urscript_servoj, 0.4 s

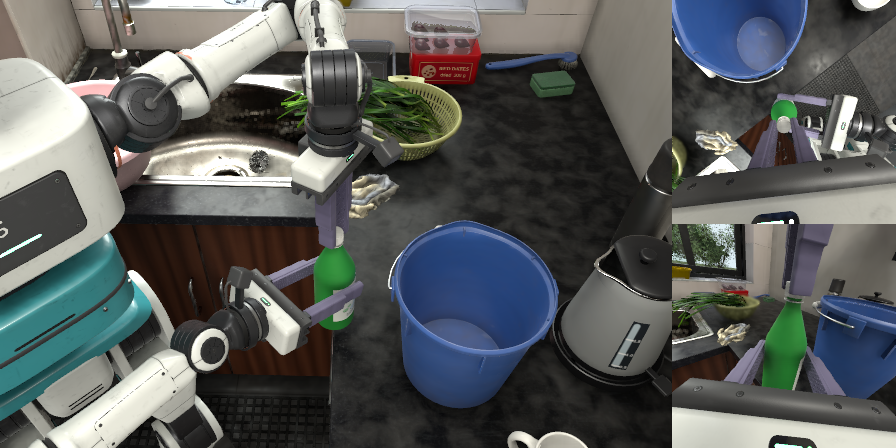R joints 55 -12 -97 82 -155 14 -148, 280 389 141, 1 97 -26, 100 -1 0, 67. L joints 43 98 -23 131 108 -101 -126, 280 381 253, 0 0 -100, 26 -96 0, 25. Torso joints 386. Camera 706 -15 889, -50 47 -73, 69 73 0
servoj([0.9660, -0.2033, -1.6860, 1.4293, -2.7015, 0.2376, -2.5748]) # right
rq_move(121) # right
servoj([0.7448, 1.7185, -0.4010, 2.2920, 1.8890, -1.7544, -2.2049]) # left
rq_move(206) # left
set_torso([0.386])

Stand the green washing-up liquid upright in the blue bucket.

servoj([0.9910, -0.2035, -1.7033, 1.4262, -2.6796, 0.2176, -2.5717]) # right
rq_move(48) # right
servoj([0.7451, 1.7209, -0.4037, 2.2988, 1.8876, -1.7499, -2.2159]) # left
rq_move(226) # left
